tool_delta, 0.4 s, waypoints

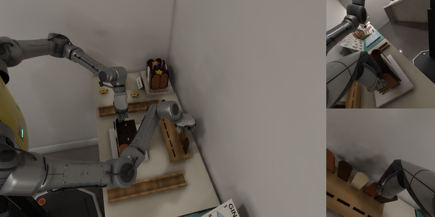R 184 965 695, 0 100 0, 97 0 25, 0, tips 17 43 132, 18 59 133, 7 48 71, -11 45 62. L -152 967 755, 1 100 -4, -26 4 97, 5, tips 16 -35 134, 17 -66 136, 7 -47 76, -11 -45 68. Base. Camera 1105, 6 75 65, 100 -8 0

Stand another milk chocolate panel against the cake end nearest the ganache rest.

R500500491t503528486i506474486m500500497r500501498 L500497499500500500501t500500500i500500500m500500504r500501503 B500500500
